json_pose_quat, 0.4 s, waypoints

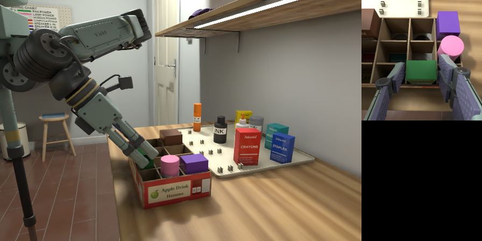R 540 -374 894, 65 5 -76, 8 -100 0, 50. Base. Camera 495 -831 1082, 26 93 -26, 96 -27 2
{"arm": {"position": [0.540, -0.374, 0.894], "rotation": [0.015, -0.938, -0.035, -0.344], "gripper": 0.050}, "base": [0.000, 0.000, 0.000]}

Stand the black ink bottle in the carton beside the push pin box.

{"arm": {"position": [0.558, -0.360, 0.948], "rotation": [0.012, -0.940, -0.034, -0.338], "gripper": 0.047}}
